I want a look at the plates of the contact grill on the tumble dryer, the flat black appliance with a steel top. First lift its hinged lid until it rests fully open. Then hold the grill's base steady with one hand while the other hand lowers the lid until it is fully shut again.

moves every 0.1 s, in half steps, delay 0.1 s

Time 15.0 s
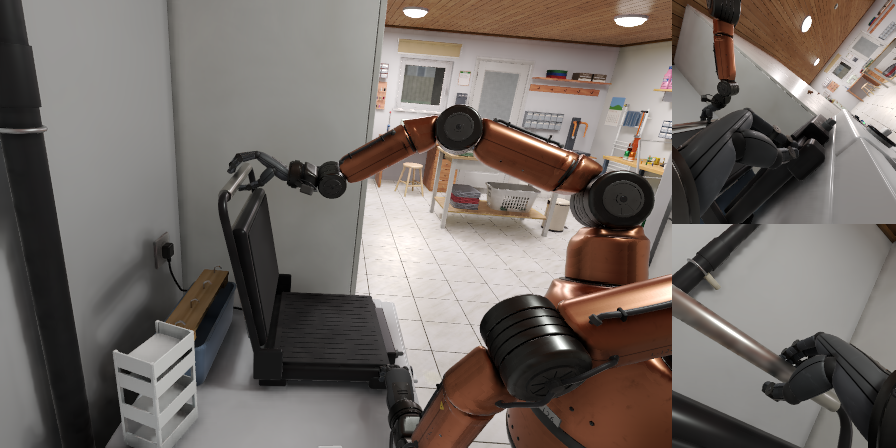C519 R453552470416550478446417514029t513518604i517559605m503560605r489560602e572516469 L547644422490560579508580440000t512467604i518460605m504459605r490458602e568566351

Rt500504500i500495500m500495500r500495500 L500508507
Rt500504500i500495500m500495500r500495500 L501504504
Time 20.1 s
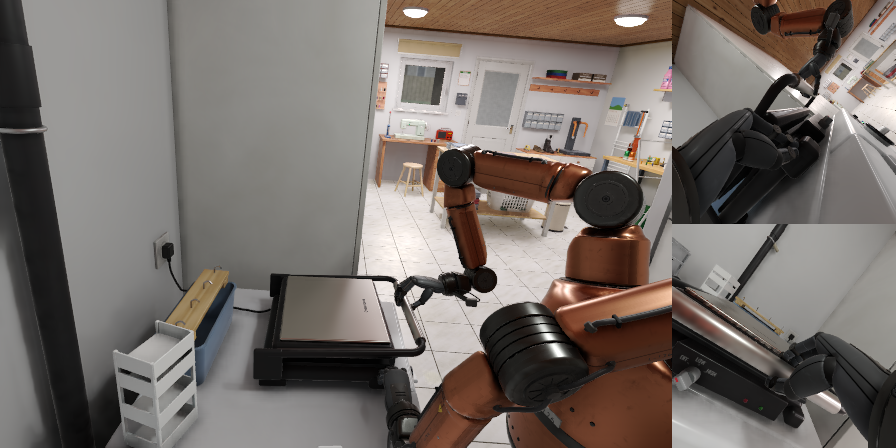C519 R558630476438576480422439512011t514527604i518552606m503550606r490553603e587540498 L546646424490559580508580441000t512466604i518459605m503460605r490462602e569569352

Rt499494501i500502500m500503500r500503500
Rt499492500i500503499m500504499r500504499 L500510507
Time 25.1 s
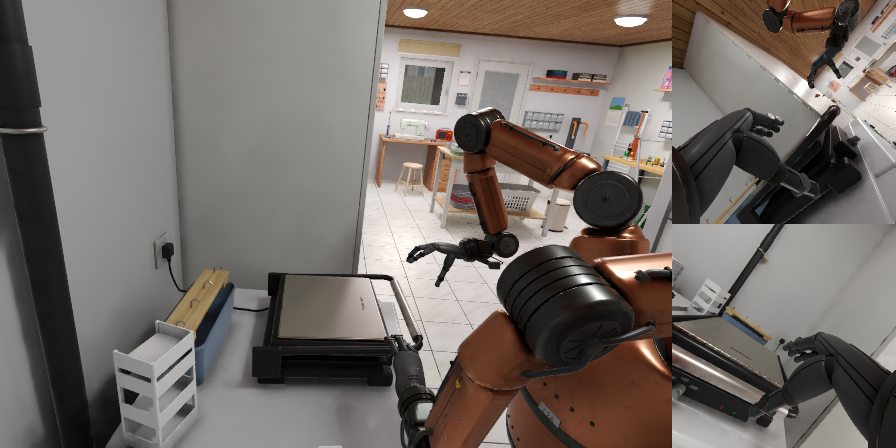C519 R571604483439577479420441513080t513490603i518588604m504589606r490587602e596513500 L546622409489560579509580440081t512511603i518410604m504411606r489410602e566542339

R509478503i500501500 L502478489
hold
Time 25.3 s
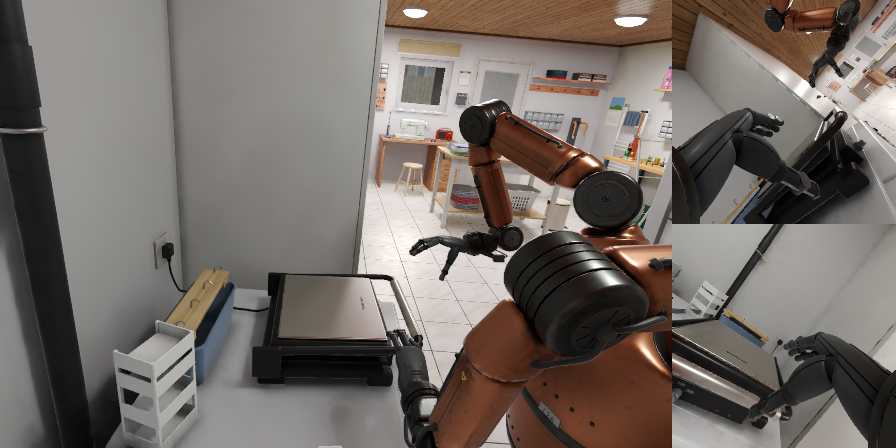C519 R573601483439577479420441513080t513490603i518589604m504589606r490590602e598511499 L547619407489560579509580440081t512511603i518411604m503411605r489410602e566539338

hold
L500500500
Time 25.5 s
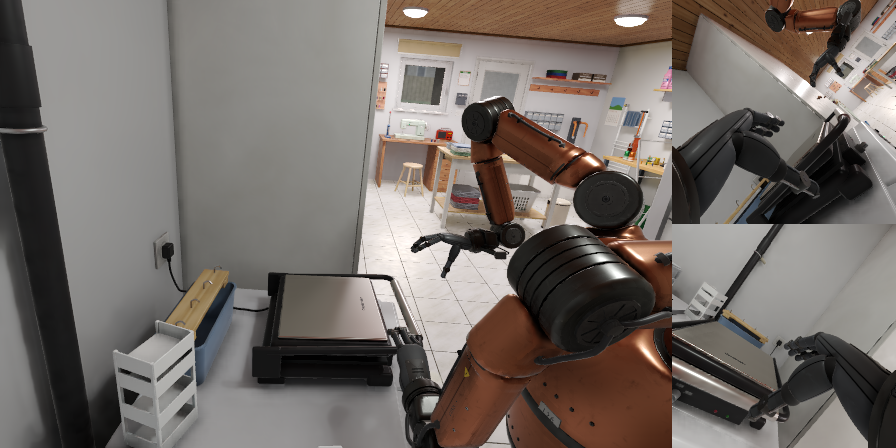C519 R573600483439577479420441513080t513490603i518590604m504589606r490590602e598510499 L547618407489560579509580440081t512511603i518411604m503411605r489410602e566539338

R500498500
hold
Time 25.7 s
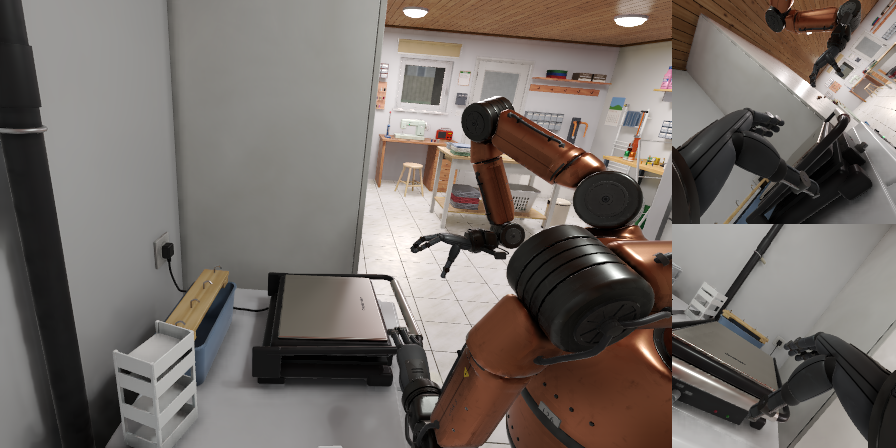C519 R573600483439577479420441513080t513490603i518589604m504589606r490590602e598510499 L547618407489560579509580440081t512511603i518411604m503411605r489410602e566539338

hold
hold
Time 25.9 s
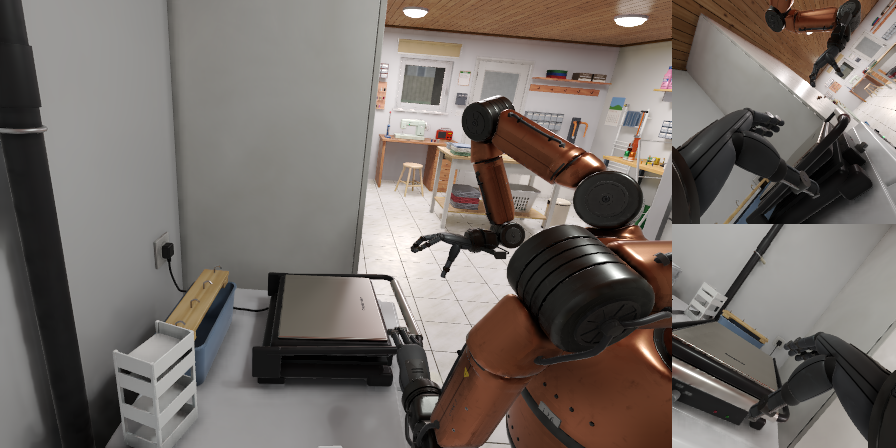C519 R573600483439577479420441513080t513490603i518589604m504589606r490590602e598510499 L547618407489560579509580440081t512511603i518411604m503411605r489410602e566539338

hold
hold
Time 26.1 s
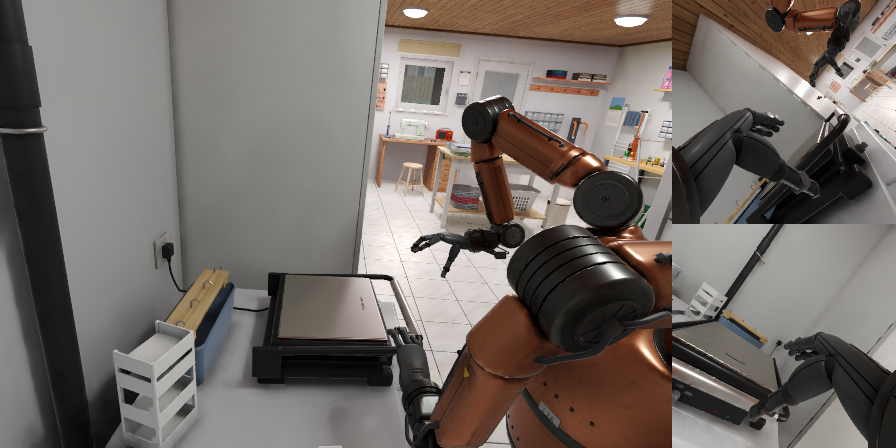C519 R573600483439577479420441513080t513490603i518589604m504589606r490590602e598510499 L547618407489560579509580440081t512511603i518411604m503411605r489410602e566539338

hold
hold
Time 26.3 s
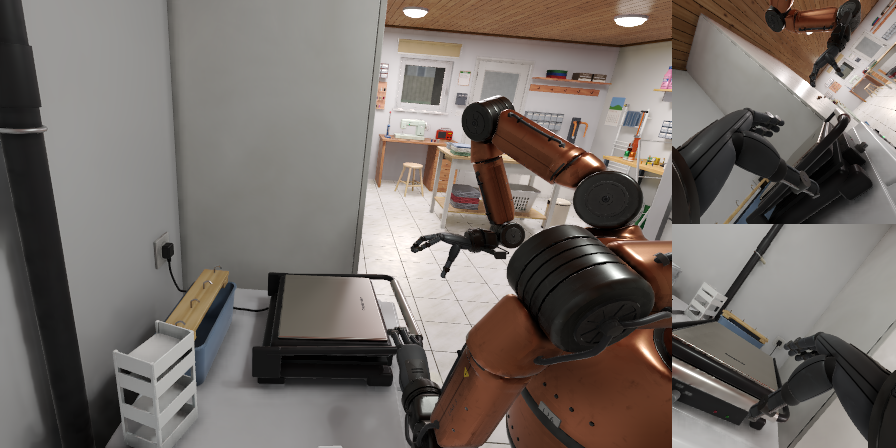C519 R573600483439577479420441513080t513490603i518589604m504589606r490590602e598510499 L547618407489560579509580440081t512511603i518411604m503411605r489410602e566539338

hold
hold
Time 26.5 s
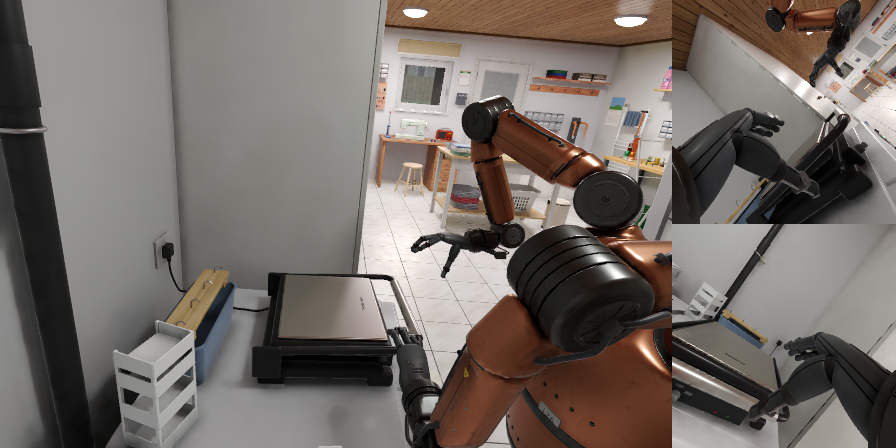C519 R573600483439577479420441513080t513490603i518589604m504589606r490590602e598510499 L547618407489560579509580440081t512511603i518411604m503411605r489410602e566539338

done
